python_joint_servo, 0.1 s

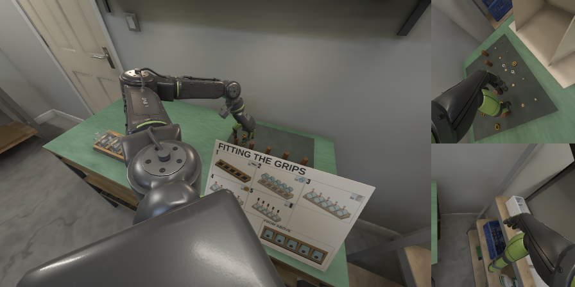R joints 123 40 -81 88 -93 97 -132, 507 -189 505, 0 0 -100, 100 0 0, 96, tips 15 -12 123, 21 106 124, 4 106 125, -13 107 122, -28 104 102. L joints 85 96 -97 99 107 -58 -49, 357 491 126, -11 16 -98, -70 69 19, 25, tips 15 -27 125, 24 -66 126, 6 -66 125, -10 -41 67, -21 -39 60. Torso joints 445. Base. Head 66 46. Camera 55 75 615, 28 63 -72, 91 -41 0
right.servo_j([2.153, 0.696, -1.409, 1.533, -1.624, 1.690, -2.310])
right.gripper.move(0.096)
right.move_thumb(0.015, -0.012, 0.123)
right.move_index(0.021, 0.106, 0.124)
right.move_middle(0.004, 0.106, 0.125)
right.move_ring(-0.013, 0.107, 0.122)
right.move_little(-0.028, 0.104, 0.102)
left.servo_j([1.478, 1.669, -1.693, 1.723, 1.865, -1.013, -0.859])
left.gripper.move(0.025)
left.move_thumb(0.015, -0.027, 0.125)
left.move_index(0.024, -0.066, 0.126)
left.move_middle(0.006, -0.066, 0.125)
left.move_ring(-0.010, -0.041, 0.067)
left.move_little(-0.021, -0.039, 0.060)
torso.move(0.445)
base.move(0.000, 0.000, 0.000)
head.move(1.152, 0.804)

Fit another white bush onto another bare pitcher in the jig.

left.servo_j([1.467, 1.581, -1.697, 1.659, 2.017, -1.056, -1.115])
left.move_ring(-0.010, -0.041, 0.066)
head.move(1.150, 0.803)
